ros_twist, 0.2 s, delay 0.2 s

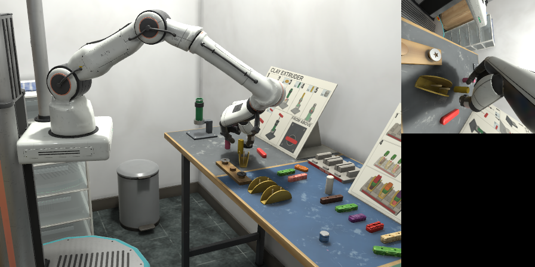R 653 -55 50, 32 47 -82, -81 58 1, 25, tips 22 34 176, 22 99 178, 9 62 106, -14 57 94, -30 56 85. Base. Camera 278 -1434 549, 15 94 -32, 99 -16 1

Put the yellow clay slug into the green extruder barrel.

twist: {linear: {x: 0.000, y: 0.000, z: 0.000}, angular: {x: 0.00, y: 0.00, z: 0.00}}
gripper: {position: 0.018}
thumb: {thumb_x: 0.000, thumb_y: 0.012, thumb_z: 0.000}
index: {index_x: 0.001, index_y: -0.010, index_z: 0.000}
middle: {middle_x: 0.000, middle_y: 0.000, middle_z: 0.000}
ring: {ring_x: 0.000, ring_y: 0.000, ring_z: 0.000}
little: {little_x: 0.000, little_y: 0.000, little_z: 0.000}
cmd_vel: {linear: {x: 0.000, y: 0.000}, angular: {z: 0.00}}
